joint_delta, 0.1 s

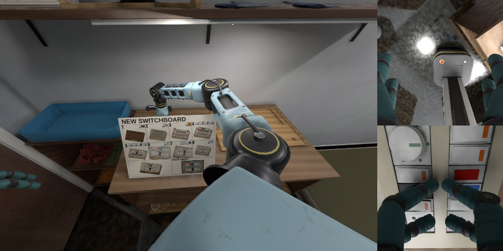R joints 80 55 -96 62 -89 75 -121, 545 -434 75, 0 0 -100, 63 -78 0, 3, tips 19 -9 131, 19 10 131, -19 13 109, -19 -14 109. L joints 117 30 -114 85 -66 84 -42, 522 142 272, 0 0 -100, 0 -100 0, 112, tips 19 66 131, 19 -66 131, -19 -66 131, -19 66 131. Torso joints 703. Base. Head -54 46. Camera 101 -67 625, 40 -57 -72, -81 -58 0

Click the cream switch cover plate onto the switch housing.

R498502500500500498499501t500499501i500500500m500500500r500500500 L500499500499500500500500 B500500500 E501500
